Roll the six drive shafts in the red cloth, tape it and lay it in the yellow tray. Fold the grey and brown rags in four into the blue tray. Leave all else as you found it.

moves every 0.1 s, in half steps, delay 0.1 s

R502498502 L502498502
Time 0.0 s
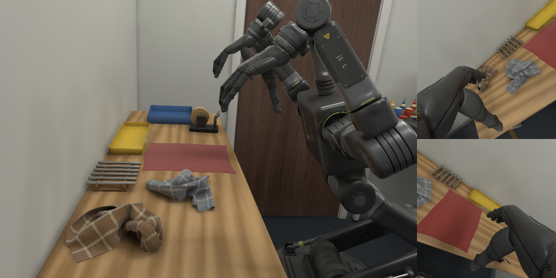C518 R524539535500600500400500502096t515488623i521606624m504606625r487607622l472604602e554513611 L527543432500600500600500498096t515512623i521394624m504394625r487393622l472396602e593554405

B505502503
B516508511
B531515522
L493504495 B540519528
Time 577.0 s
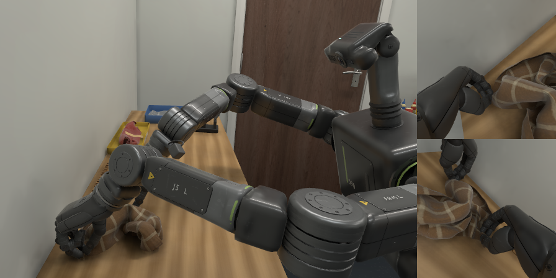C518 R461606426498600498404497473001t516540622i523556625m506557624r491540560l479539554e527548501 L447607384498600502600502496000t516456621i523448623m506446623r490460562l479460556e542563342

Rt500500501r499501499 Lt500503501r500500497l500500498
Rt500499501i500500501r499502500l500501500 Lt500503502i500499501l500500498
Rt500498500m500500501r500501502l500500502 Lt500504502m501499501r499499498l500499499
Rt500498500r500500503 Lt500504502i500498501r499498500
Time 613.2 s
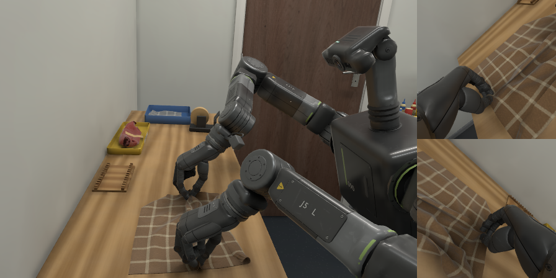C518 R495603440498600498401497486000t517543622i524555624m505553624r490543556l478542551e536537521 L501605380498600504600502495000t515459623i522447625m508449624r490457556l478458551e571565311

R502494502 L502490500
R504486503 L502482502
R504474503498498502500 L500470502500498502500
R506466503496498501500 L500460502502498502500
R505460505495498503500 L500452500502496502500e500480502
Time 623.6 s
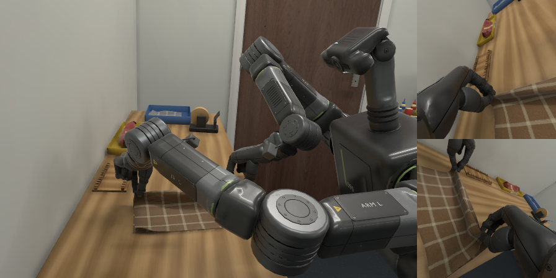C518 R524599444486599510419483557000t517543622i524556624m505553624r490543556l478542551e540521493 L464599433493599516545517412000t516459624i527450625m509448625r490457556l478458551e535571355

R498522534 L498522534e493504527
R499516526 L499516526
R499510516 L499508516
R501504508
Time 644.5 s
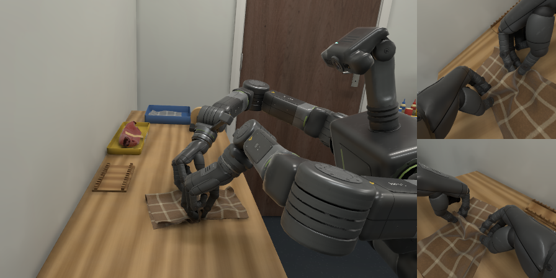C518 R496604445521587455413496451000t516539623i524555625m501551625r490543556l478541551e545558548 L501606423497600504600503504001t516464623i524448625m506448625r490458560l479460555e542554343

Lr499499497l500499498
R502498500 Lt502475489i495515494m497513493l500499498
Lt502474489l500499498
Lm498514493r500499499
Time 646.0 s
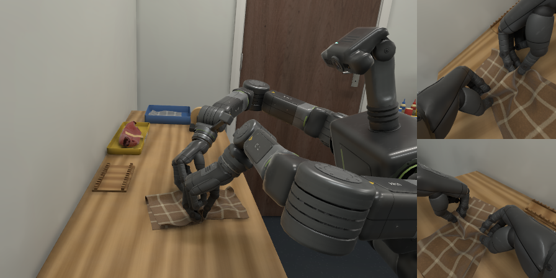C518 R496604445521587455413495451000t516539623i524555625m501551625r490543556l478541551e546558548 L501606423497600504600503503000t515464623i521448626m502451624r490457556l478458551e542554343

L503492496
L502490498
hold
hold
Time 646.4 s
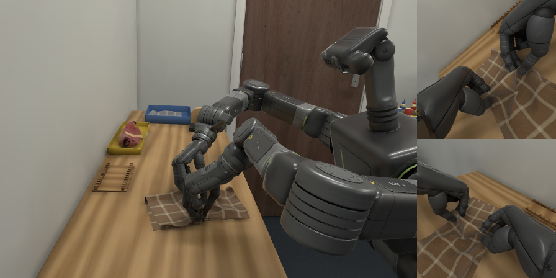C518 R496604445521587455413496451000t516539623i524555625m501551625r490543556l478541551e546557548 L501605423497600504600502503000t515464624i521448626m502451624r490457556l478458551e542553343

hold
R502494498502502500500 L502492498502500500500
R502488498504502503500e499488496 L502488498504500501500
R502480498506502503500e499476492 L503480496508502501500
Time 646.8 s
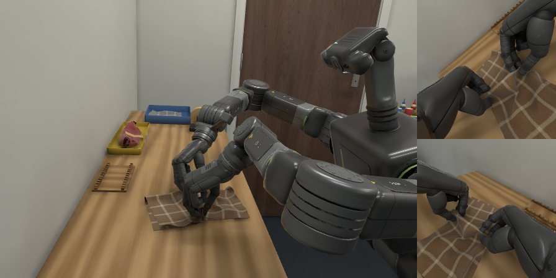C518 R496603445520587456413496452000t516539623i524555625m501551625r490543556l478541551e546557548 L501604423497600504600503503000t515464624i521448626m502451624r490457556l478458551e543553343

R502474498508504503500e501474494 L503474494512502502500
R504470499507504505500 L503470492512502502500
R504470499509504506500 L503472494512502502500
R500468498509504506500 L501468496512502502500e513494482
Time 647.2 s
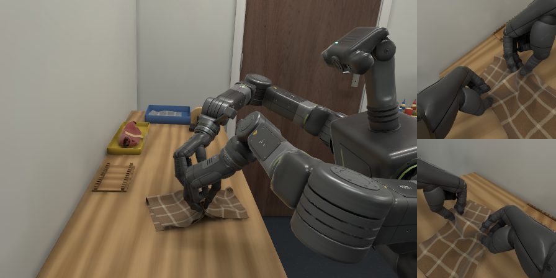C518 R497598446516590459412495453000t516539623i524555625m502551625r490543556l478541551e546552547 L501599422496599512600504502000t515464624i521448626m502451624r490457556l478458551e545553339

R500468498509504506500 L501468496512502502500e513494484
R502468498507504505500 L501468496510502502500e511498486
R502468498507506505500 L501470496510502502500e510498488
R502470498508506503500 L501470496510502502500
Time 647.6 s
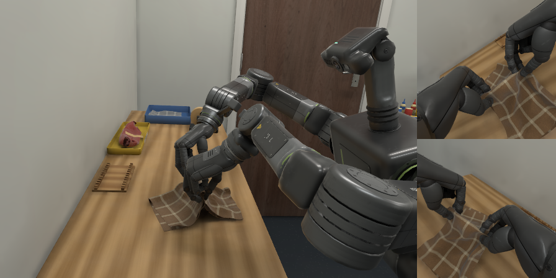C518 R496592446512593464410494456000t516539623i524555625m502551625r490543556l478541551e546547546 L501593422495598519600505501000t515464623i521448626m502451624r490457556l478458551e548552336

R502470498509504504500 L500470498510502502500
R502470498507504505500 L500470498508502501500
R500470500507504505500 L501470496508500501500
R502478500506504503500 L502476498508500501500
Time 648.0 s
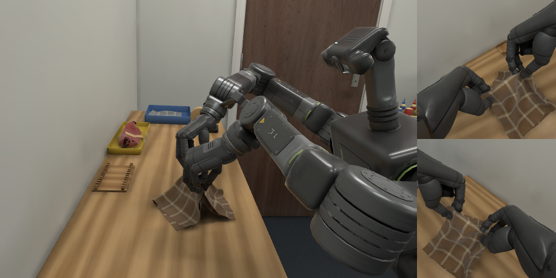C518 R496586445507595469409494459000t516539623i524555625m502551625r490543556l478541551e547543544 L501587422494596526600506500000t515463623i521448626m502451624r490457556l478458551e550551333

R502484498504502503500 L502484498
L502492498
R500496500
hold
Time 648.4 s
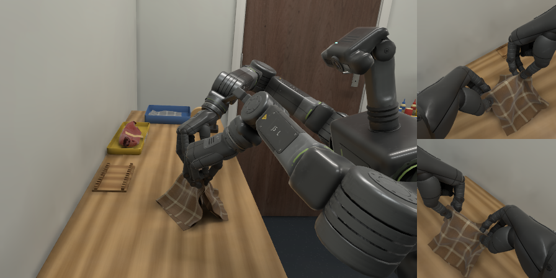C518 R496584445505596471409493460000t516539623i524555625m502551625r490543556l478541551e547541542 L501584422494596528600507500000t515463623i521448626m502451624r490457556l478458551e551551332

hold
hold
R502492500 L502490500500502500500
R502484500 L500482500
R500470500500502500500 L498472500502502500500
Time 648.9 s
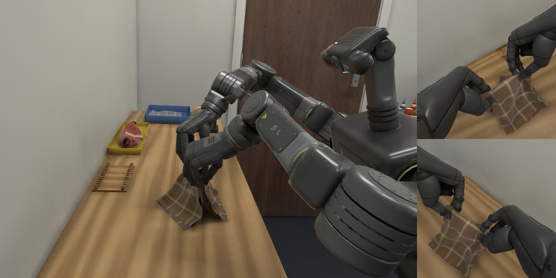C518 R496583445506596471409493460000t516539623i524555625m502551625r490543556l478541551e547541542 L501583422494596528600507500000t515463623i521448626m502451624r490457556l478458551e551551332

R500462500 L496464497
R498458500502504500500 L496458497500502500500
R498456500e506476491 L496454499500504500500
R498456500500502500500 L494454499
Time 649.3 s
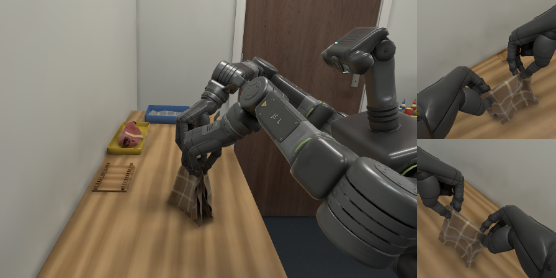C518 R495576446505596472408494462000t516539623i524555625m502551625r490543556l478541551e548538542 L500576421494596529600507498000t515463623i521448626m502451624r490457556l478458551e551548332

R494456501500504502500 L492456499500504500500
R490460500 L488460500500504502500e501482506
R486460499500506502500 L480462498500504502500
R484464501500506502500 L476462498500504502500
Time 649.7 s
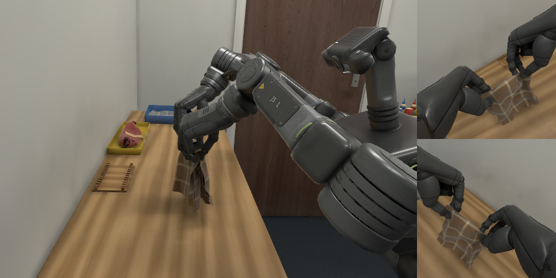C518 R493567445504596471407493464000t516539623i524555625m502551625r490543556l478541551e548534540 L497567421494596529600507496000t515463623i521448626m502451624r490457556l478458551e552545334

R480464500500506502500 L476464500502506502500
R480464500500506502500 L476464500
R480464500500506502500 L476464500502504502500
R480464500498506502500 L476464498500504502500
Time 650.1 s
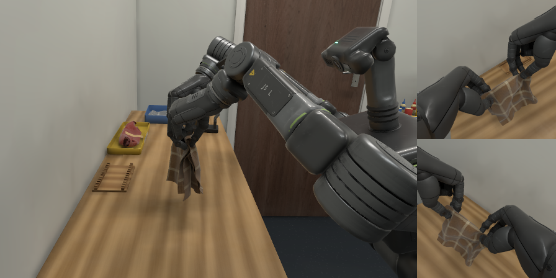C518 R489560445501596471406492468000t516539623i524555625m502551625r490543556l478541551e548532537 L492561421494595529599508492000t515463623i521448626m502451624r490457556l478458551e551543336

R482468501498506502500 L478468498499506504500
R488476500500504502500 L482476499
R492482499500504502500 L488482500502502502500
R496488499500502502500 L496488499
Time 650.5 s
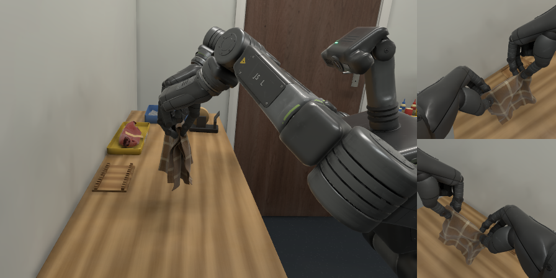C518 R485555445500595470405491472000t516539623i524555625m502551625r490543556l478541551e547530534 L487555421494595529599510489000t515463623i521448626m502451624r490457556l478458551e549541339

hold
hold
hold
hold
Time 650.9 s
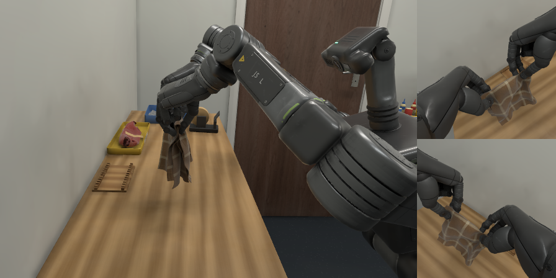C518 R484554445499595470404490472000t516539623i524555625m502551625r490543556l478541551e547529534 L486554421494595530599510489000t515463623i521448626m502451624r490457556l478458551e549541339

hold
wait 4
B500498500
B500493500
B500486500
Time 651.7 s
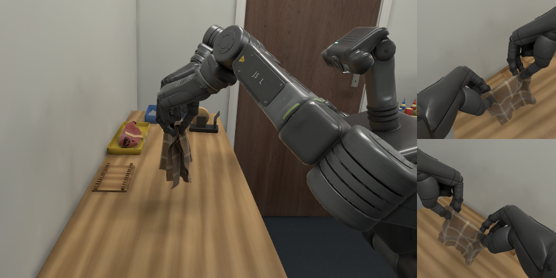C518 R484554445499595470404490472000t516539623i524555625m502551625r490543556l478541551e547529534 L486554421493595530599510489000t515463623i521448626m502451624r490457556l478458551e549541339

B500478500
B500470499
B500463499
B500457499
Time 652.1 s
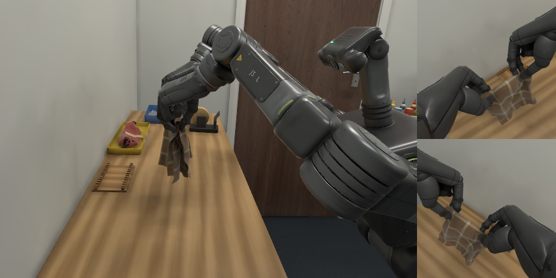C518 R484554454499595470404490472000t516539623i524555625m502551625r490543556l478541551e547529543 L486554429494595530599510489000t515463623i521448626m502451624r490457556l478458551e549541348

B499451500
B499446500
R504498503 B500441499
B500438499
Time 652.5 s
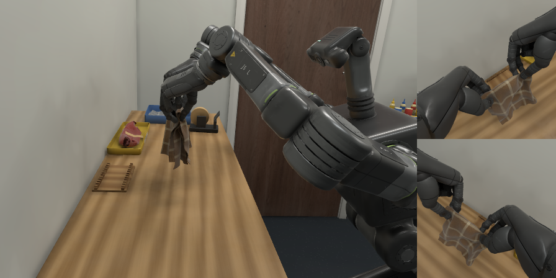C518 R482554474499595470404490472000t516539623i524555625m502551625r490543556l478541551e546529563 L485554450494595530599510489000t515463623i521448626m502451624r490457556l478458551e547541369

B500433499
B499430499
B499430499
B500429499
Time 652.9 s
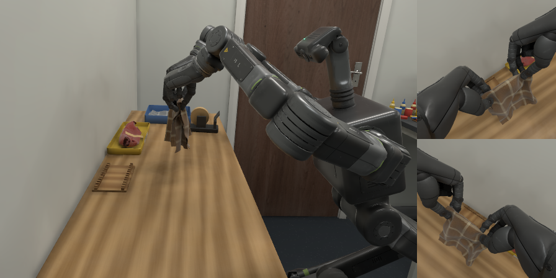C518 R480554504499595470404490473000t516539623i524555625m502551625r490543556l478541551e544529592 L482554479494595530599510489000t515463623i521448626m502451624r490457556l478458551e545541397

B500428499
B500428499
B499430499
B500432500
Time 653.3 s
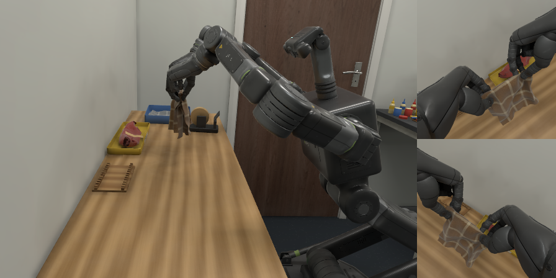C518 R479554535499595470404490473000t516539623i524555625m502551625r490543556l478541551e542529622 L481554510494595530599510488000t515463623i521448626m502451624r490457556l478458551e543541428

B500436500
B500440499
B499444499
B499449499
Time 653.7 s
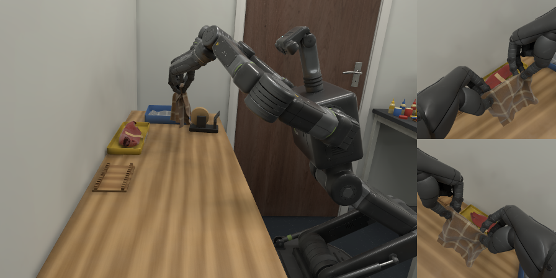C518 R477554563499595470404490473000t516539623i524555625m502551625r490543556l478541551e541529651 L479554539494595530599510488000t515463623i521448626m502451624r490457556l478458551e541541456

B500454500
B500461499
B500468500
B500475500
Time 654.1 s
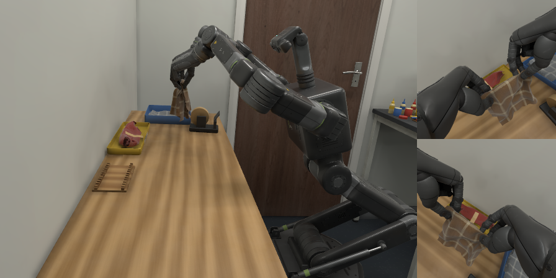C518 R476554584498595470404490473000t516539623i524555625m502551625r490543556l478541551e540529671 L478554559494595530599510488000t515463623i521448626m502451624r490457556l478458551e540541476

B500482500
B500490500
hold
hold
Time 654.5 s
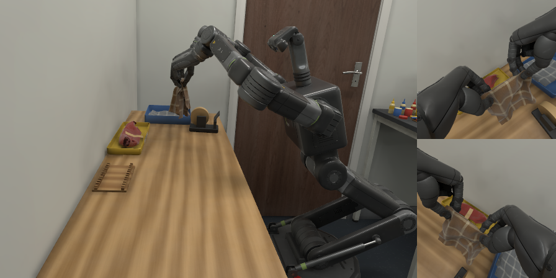C518 R476554592498595470404490473000t516539623i524555625m502551625r490543556l478541551e540529679 L477554567494595530599510488000t515463623i521448626m502451624r490457556l478458551e540541484

hold
hold
hold
hold
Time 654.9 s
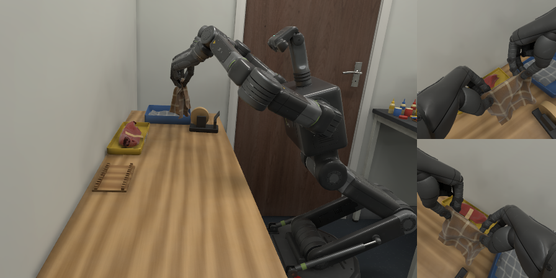C518 R476554591498595470404490473000t516539623i524555625m502551625r490543556l478541551e540529679 L477554567494595530599510488000t515463623i521448626m502451624r490457556l478458551e539541484

hold
R502498498
hold
hold
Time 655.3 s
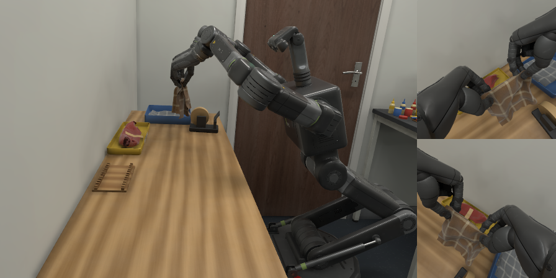C518 R476554591498595470404490473000t516539623i524555625m502551625r490543556l478541551e540529679 L477554567494595530599510488000t515463623i521448626m502451624r490457556l478458551e539541484

hold
hold
hold
hold
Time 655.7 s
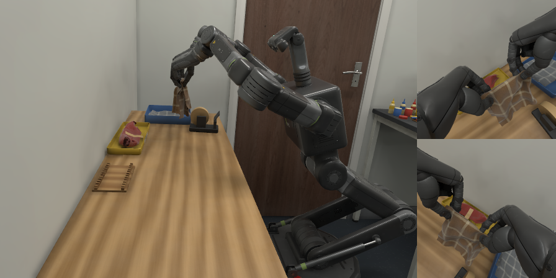C518 R476554591498595470404490473000t516539623i524555625m502551625r490543556l478541551e540529679 L477554567494595530599510488000t515463623i521448626m502451624r490457556l478458551e539541484

hold
hold
hold
hold
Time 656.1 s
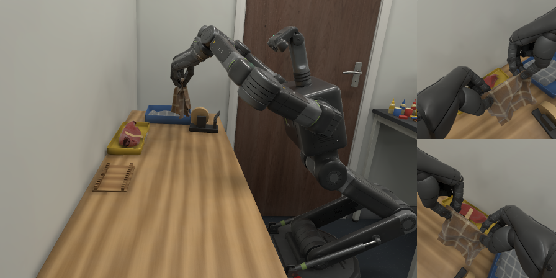C518 R476554591498595470404490473000t516539623i524555625m502551625r490543556l478541551e540529679 L477554567494595530599510488000t515463623i521448626m502451624r490457556l478458551e539541484

R499494506 L499496506
R494492513 L494492513
R485488526 L485488524
R479486535 L480484533
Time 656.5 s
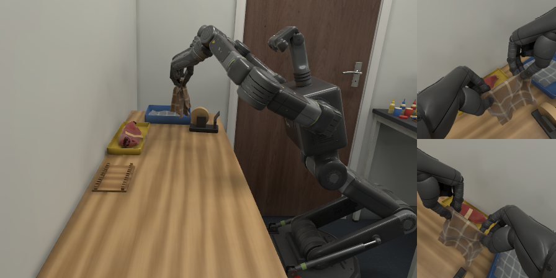C518 R475553592498595470404490473000t516539623i524555625m502551625r490543556l478541551e540530679 L477554568494595530599510488000t515463623i521448626m502451624r490457556l478458551e539541486

R476484540 L476482540
R476484542 L476480544500502500500
R480484545500502500500 L479482547
R485488548 L485488548
